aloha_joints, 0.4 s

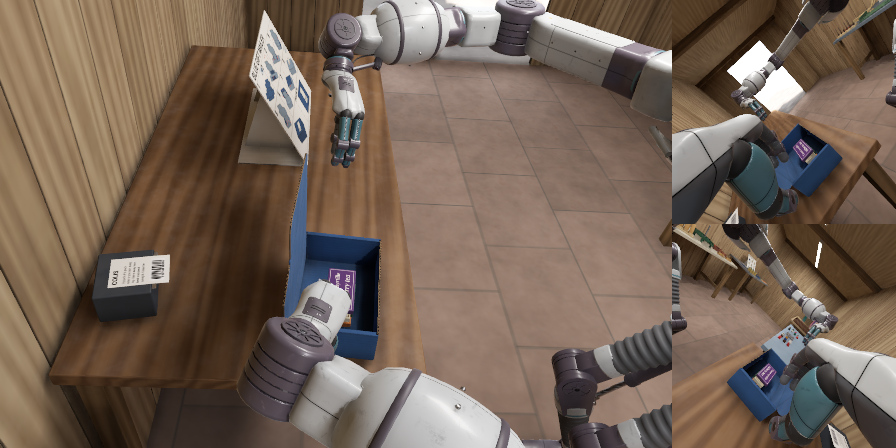R joints 113 54 -85 80 138 -73 -90, 772 -244 998, 11 31 -95, -26 93 27, 54, tips 22 21 153, 30 96 155, 6 96 154. L joints 104 54 -71 82 131 -75 -85, 769 247 997, 12 -31 -94, 23 93 -28, 47, tips 21 -25 153, 30 -92 155, 6 -93 155. Torso joints 412. Base. Camera 743 736 1673, 2 -74 -67, -99 -8 7
[1.815, 0.946, -1.239, 1.429, 2.286, -1.305, -1.481, 0.39, 0.021, -0.025, 0.153, 0.030, -0.092, 0.155, 0.006, -0.093, 0.155, 1.974, 0.942, -1.477, 1.403, 2.411, -1.271, -1.567, 0.46, 0.022, 0.021, 0.153, 0.030, 0.096, 0.155, 0.006, 0.096, 0.154, 0.412, 0.000, 0.000, 0.000]

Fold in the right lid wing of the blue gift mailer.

[1.867, 0.857, -1.260, 1.363, 2.205, -1.394, -1.693, 0.40, 0.021, -0.024, 0.153, 0.030, -0.092, 0.155, 0.006, -0.093, 0.154, 1.996, 0.836, -1.460, 1.317, 2.312, -1.374, -1.779, 0.46, 0.022, 0.021, 0.153, 0.030, 0.096, 0.155, 0.006, 0.096, 0.154, 0.413, 0.000, 0.000, 0.000]
